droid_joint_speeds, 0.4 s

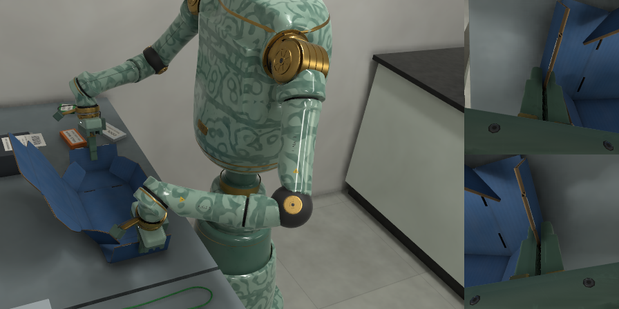R joints 18 35 -30 98 85 -100 59, 394 -217 59, -1 32 -95, 1 -95 -32, 2. L joints 20 39 -36 100 85 -95 62, 387 212 60, 0 -32 -95, 1 -95 32, 2. Torso joints 399. Base. Camera 731 1132 945, -44 -73 -52, -88 45 12

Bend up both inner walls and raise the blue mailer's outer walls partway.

[0.23, -0.02, -0.22, 0.30, 0.07, -0.49, 0.68, 1.00, 0.27, -0.02, -0.24, 0.30, 0.07, -0.49, 0.69, 1.00, 0.001, 0.000, 0.000, 0.000]
